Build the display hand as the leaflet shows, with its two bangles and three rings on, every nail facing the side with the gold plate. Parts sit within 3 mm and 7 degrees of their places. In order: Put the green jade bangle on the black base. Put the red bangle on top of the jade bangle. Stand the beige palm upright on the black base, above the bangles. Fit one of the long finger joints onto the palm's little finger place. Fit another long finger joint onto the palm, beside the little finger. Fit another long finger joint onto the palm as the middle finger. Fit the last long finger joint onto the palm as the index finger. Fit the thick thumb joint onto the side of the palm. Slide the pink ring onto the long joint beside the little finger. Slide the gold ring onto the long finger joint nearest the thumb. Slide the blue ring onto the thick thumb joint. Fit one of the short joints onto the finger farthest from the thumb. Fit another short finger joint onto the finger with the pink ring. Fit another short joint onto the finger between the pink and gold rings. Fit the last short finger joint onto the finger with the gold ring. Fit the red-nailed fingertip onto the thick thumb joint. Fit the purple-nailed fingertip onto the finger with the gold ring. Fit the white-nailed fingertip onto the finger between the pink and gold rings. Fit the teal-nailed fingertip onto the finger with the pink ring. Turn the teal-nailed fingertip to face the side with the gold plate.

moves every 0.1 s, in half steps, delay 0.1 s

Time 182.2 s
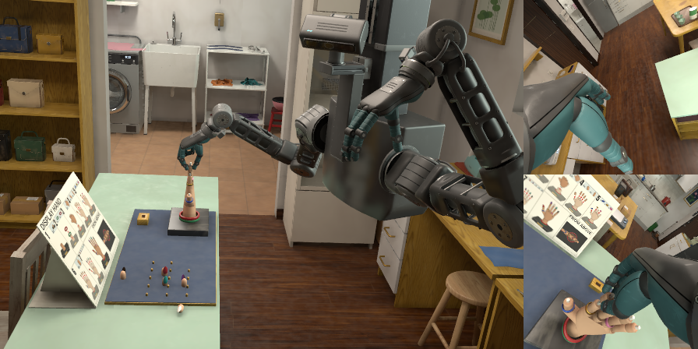C521 R449679733497599511400498491011t515533624i524559625m506559625r490542558e554671742 L559579499501600500589499545096t515512623i521394624m504394625r487393622e630603492

R502504497503500507500t500503499m501499499r500499502
R501508498t500502499i500498499r500499503
R500508500i499499499m500499500r500499503
R499508502t500502500r500500503
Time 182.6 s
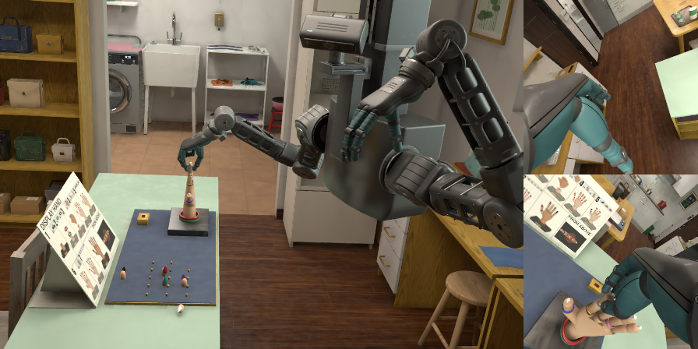C521 R449680733494599512401495491012t515533624i524559625m506560625r490541561e556672741 L559579499501600500589500545096t515512623i521394624m504394625r487393622e630603492

R499510502t500505499i499498500m500498500
R499512502t501507498i500496499m500497498r500500499
R500510500r500500497
R502508501t500504499i500497499m500498499
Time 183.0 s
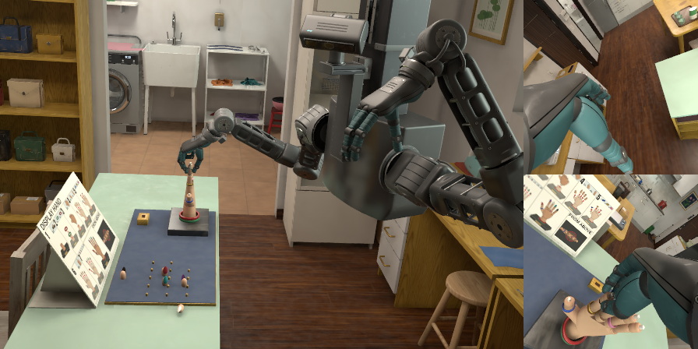C521 R449683733494599512401495491010t515534624i524559625m506559625r490541561e557672741 L559579499501600500589500545096t515512623i521394624m504394625r487393622e630603492

R500506500i499498499
Rt500505499
hold
Rm500497499
Rr500501500
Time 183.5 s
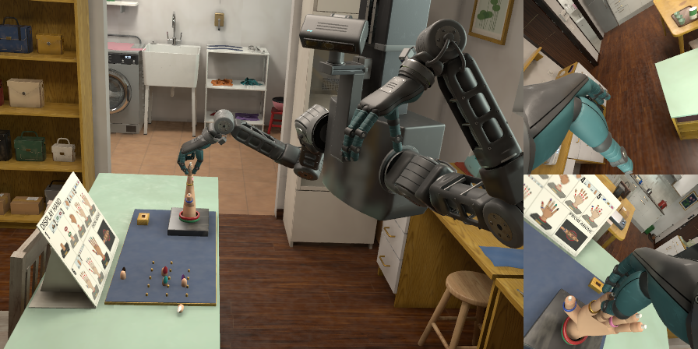C521 R449683733494599512400495491011t515533624i524559625m506559625r490542560e557672741 L559579499501600500589500545096t515512623i521394624m504394625r487393622e630603492

Rt500503500i500499500m500499500
R500500500t500501500i501500500m500501500r500499500
R500498500t500498500i500502500m500502500r500499500
Rt500496500i500504500m500504500
R500492500t500489500i500511500m500511500r500500502
R501484498t500491500i500510500r500500504
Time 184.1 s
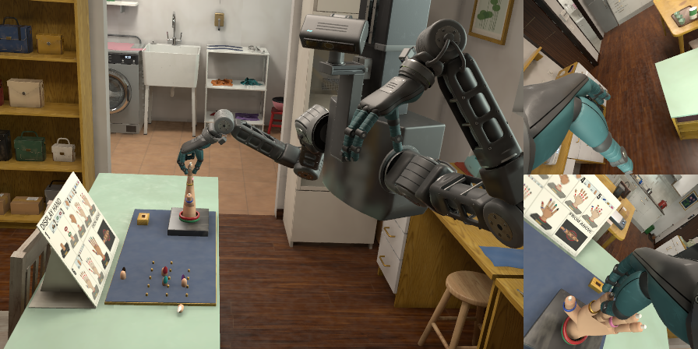C521 R449683733494599512400495491018t515530625i524563625m506563625r490541560e557672741 L559579499501600500589499545096t515512623i521394624m504394625r487393622e630603492

R499482483m500506500r500500504
R495488456i499502500r500500503
R491502428498500499500r500500502
R489520405496500500500
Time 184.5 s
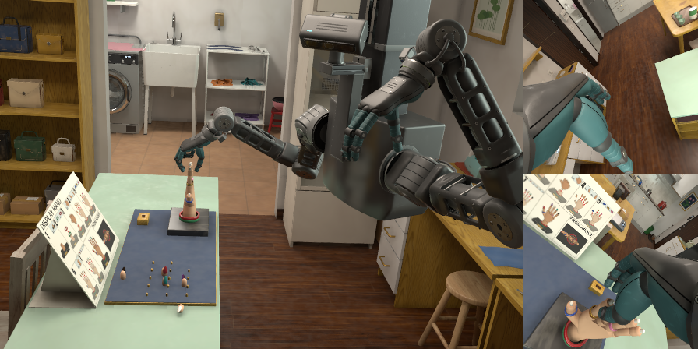C521 R448680727494599512400495491034t515523625i524571625m506571625r490541564e554672741 L559579499501600500589499545096t515512623i521394624m504394625r487393622e630603492

R487534393r500500501
R488542388496498500500e470506495
R487546390496498500500
R487550393496500500500
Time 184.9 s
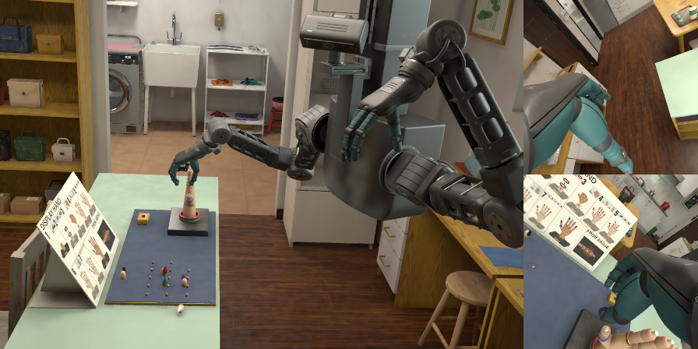C521 R446688704495599509401495491034t515522625i523571625m506571625r490541566e547674740 L559579499501600500589499545096t515512623i521394624m504394625r487393622e630603492

R489552394493500500500
R488556395493498500500
R488560400494498501500
R488562400494498501500
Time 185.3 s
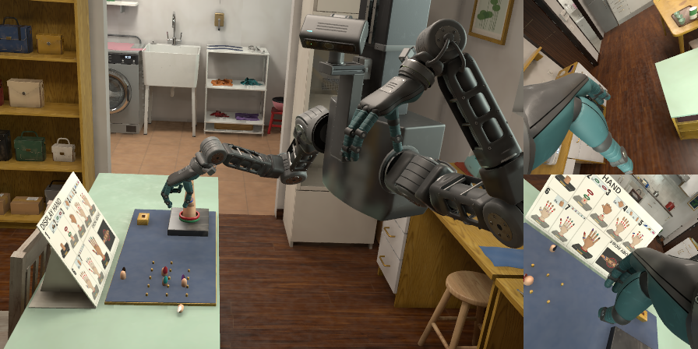C521 R443700681495600505401495491034t515522625i523571625m506571625r490541566e538679733 L559579499501600500589499545096t515512623i521394624m504394625r487393622e630603492

R489566401496500500500
R489572405496500500500
R490574415496498500500
R492578426496498500500
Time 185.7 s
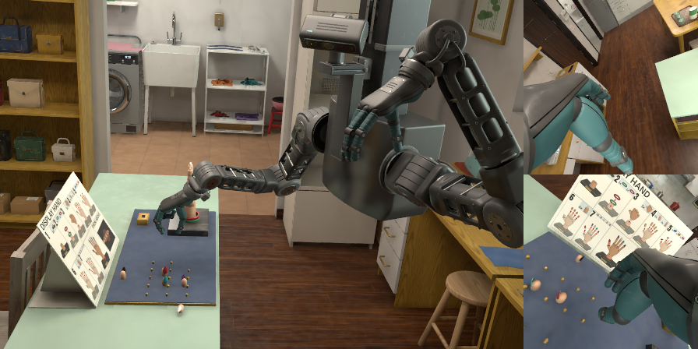C521 R441715660495600502401495490034t515522625i523571625m506571625r490541566e533686721 L559579499501600500589499545096t515512623i521394624m504394625r487393622e630603492

R495570447
R497554472497500501500
R499532490
R501514498
